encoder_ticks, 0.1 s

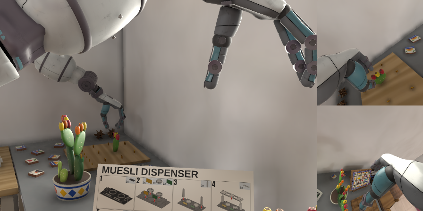R joints 71 69 -31 92 47 -91 42, 698 -651 559, 8 -6 -99, 80 -59 10, 119, tips 21 -14 152, 30 130 154, 6 130 155. L joints 101 65 -122 79 75 -27 30, 746 579 161, -1 4 -100, -100 -4 1, 34, tips 21 -31 153, 34 -85 155, 9 -85 155. Torso joints 557. Camera 363 -1115 629, 34 92 -21, 94 -35 1
2855,2829,1690,3094,2582,1009,2526,119,21,-14,152,30,130,154,6,130,155,3200,2786,665,2945,2896,1738,2394,34,21,-31,153,34,-85,155,9,-85,155,557

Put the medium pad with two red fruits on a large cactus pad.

2854,2830,1691,3095,2584,1010,2527,119,21,-14,152,30,130,154,6,130,155,3180,2771,670,2923,2845,1748,2456,34,21,-30,153,34,-85,155,9,-85,155,557
